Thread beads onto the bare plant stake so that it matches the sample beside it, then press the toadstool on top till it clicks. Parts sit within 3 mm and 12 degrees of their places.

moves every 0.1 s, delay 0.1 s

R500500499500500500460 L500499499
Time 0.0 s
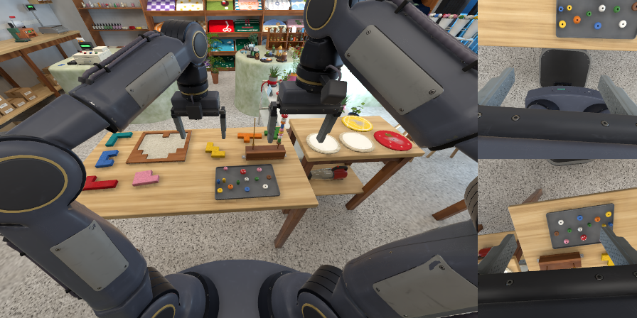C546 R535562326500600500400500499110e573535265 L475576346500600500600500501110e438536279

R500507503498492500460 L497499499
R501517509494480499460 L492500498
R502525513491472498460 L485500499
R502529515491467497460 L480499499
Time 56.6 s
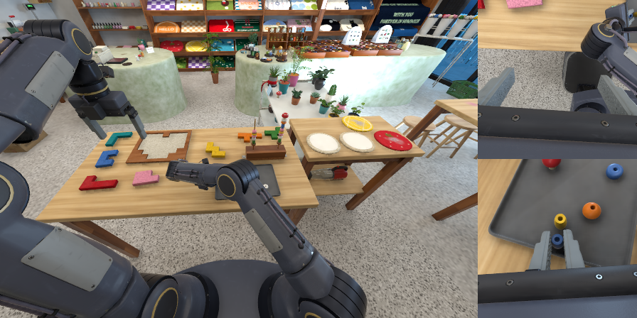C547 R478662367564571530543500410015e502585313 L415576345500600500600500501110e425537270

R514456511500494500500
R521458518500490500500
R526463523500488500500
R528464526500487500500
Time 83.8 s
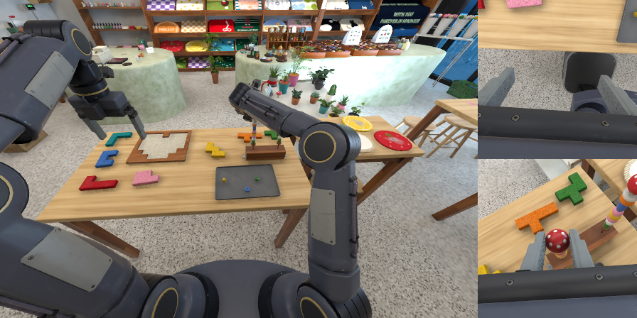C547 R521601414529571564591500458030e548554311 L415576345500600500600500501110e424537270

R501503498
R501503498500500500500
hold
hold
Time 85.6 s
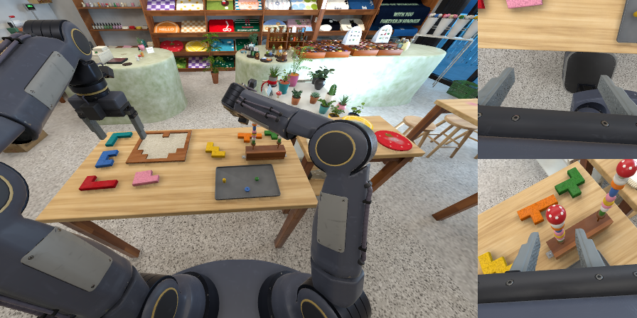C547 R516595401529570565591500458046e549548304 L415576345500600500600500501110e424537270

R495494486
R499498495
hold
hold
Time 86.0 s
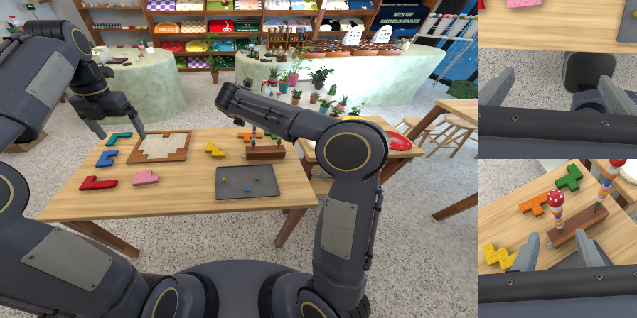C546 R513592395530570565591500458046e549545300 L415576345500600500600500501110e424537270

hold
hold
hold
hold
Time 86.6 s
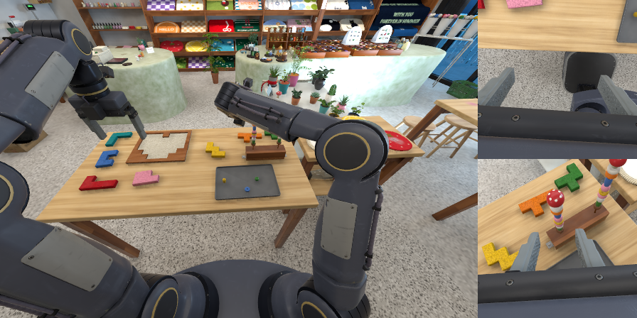C547 R513592395530571564591500458046e549545300 L415576345500600500600500501110e424537270

done
